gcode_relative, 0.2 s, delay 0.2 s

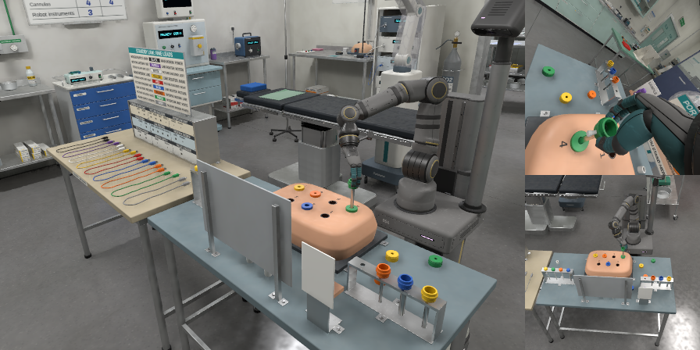R 344 -79 221, 0 0 -100, 71 71 0, 31, tips 13 17 105, 20 60 105, 5 60 105. Base. Camera 1308 581 757, -60 -69 -40, -74 67 -4

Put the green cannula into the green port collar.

G91 G1 X-0.2 Y0.0 Z-23.4 A0.6 B-0.1 C-0.3 S16.3
